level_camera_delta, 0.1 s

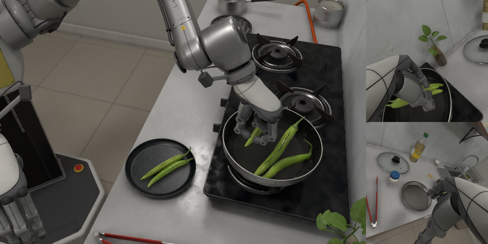R -275 557 307, 0 100 0, 47 0 -88, 104, tips 9 -10 133, 25 112 135, 7 113 135, -11 113 131. L 158 595 495, -6 99 -9, -87 -1 50, 0, tips 18 -39 122, 20 -61 123, 7 -49 68, -11 -47 60. Camera 835, 0 74 68, 100 -1 0

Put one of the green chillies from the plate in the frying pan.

R499499501500500500500 L506501500499499499501t501488495i501510495m500501500r500501500
